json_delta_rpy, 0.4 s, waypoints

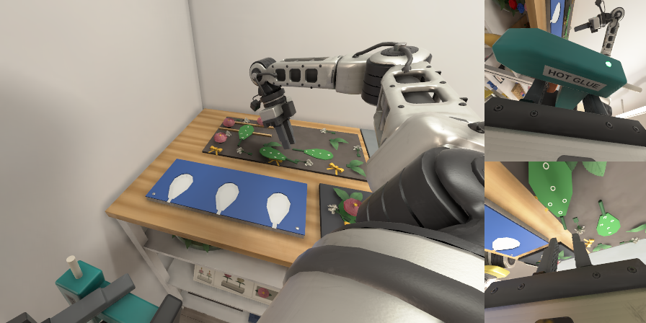R 345 -510 942, -50 -4 -86, 16 -99 -4, 24. L 265 -16 979, 0 -98 -17, 0 -17 98, 53. Base. Head -46 40. Camera 100 -61 1282, 54 -55 -64, -71 -70 0

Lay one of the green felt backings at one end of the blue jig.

{"right": {"position": {"x": -26.9, "y": -2.3, "z": -36.7}, "rotation": {"roll": -0.8, "pitch": 0.0, "yaw": -0.5}}, "left": {"position": {"x": -0.1, "y": 0.0, "z": 0.5}, "grip": 0.46}}
